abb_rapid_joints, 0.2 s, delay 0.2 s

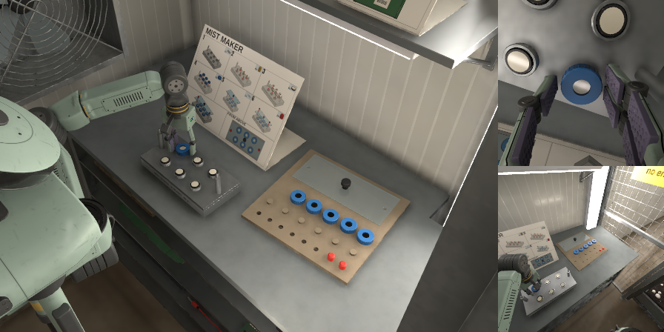R joints -79 103 75 105 73 100 128, 649 191 62, 0 0 -100, -38 92 0, 52. Torso joints 576. Camera 33 -721 1074, 49 50 -71, 71 -70 0
MoveAbsJ [-78.9,103.1,75.4,105.4,73.3,100.3,127.7], vmax, fine, tool0;
g_MoveTo 52.4;
Set_torso [575.8];

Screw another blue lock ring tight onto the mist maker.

MoveAbsJ [-77.6,105.4,73.2,103.1,70.8,102.3,127.2], vmax, fine, tool0;
